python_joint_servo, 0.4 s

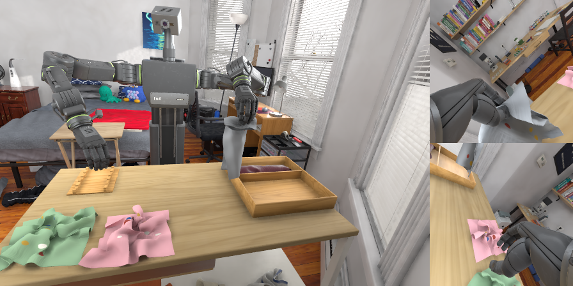R joints 102 49 -117 80 115 -34 -20, 629 -237 172, 5 4 -100, 77 64 7, 28, tips 13 19 104, 18 60 105, 3 60 105, -11 60 102, -23 62 92. L joints 90 43 -75 91 56 -71 47, 655 193 317, 20 -1 -98, -98 4 -20, 0, tips 13 -32 104, 18 -45 106, 5 -44 105, -11 -40 103, -23 -40 92. Torso joints 726. Base. Camera 1273 -71 499, -89 26 -37, 25 96 8
right.servo_j([1.776, 0.853, -2.037, 1.404, 2.000, -0.601, -0.353])
right.gripper.move(0.028)
right.move_thumb(0.013, 0.019, 0.104)
right.move_index(0.018, 0.060, 0.105)
right.move_middle(0.003, 0.060, 0.105)
right.move_ring(-0.011, 0.060, 0.102)
right.move_little(-0.023, 0.062, 0.092)
left.servo_j([1.575, 0.756, -1.304, 1.593, 0.978, -1.236, 0.817])
left.gripper.move(0.000)
left.move_thumb(0.013, -0.032, 0.104)
left.move_index(0.018, -0.045, 0.106)
left.move_middle(0.005, -0.044, 0.105)
left.move_ring(-0.011, -0.040, 0.103)
left.move_little(-0.023, -0.040, 0.092)
torso.move(0.726)
base.move(0.000, 0.000, 0.000)

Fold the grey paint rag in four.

right.servo_j([1.771, 0.852, -2.037, 1.402, 2.000, -0.597, -0.355])
right.move_thumb(0.012, 0.019, 0.104)
right.move_index(0.018, 0.059, 0.105)
right.move_middle(0.003, 0.059, 0.105)
right.move_little(-0.023, 0.061, 0.092)
left.servo_j([1.715, 0.669, -1.437, 1.338, 1.259, -1.342, 0.670])
left.move_thumb(0.019, -0.071, 0.079)
left.move_index(0.016, -0.018, 0.092)
left.move_middle(0.004, -0.032, 0.099)
left.move_ring(-0.011, -0.039, 0.102)
torso.move(0.729)
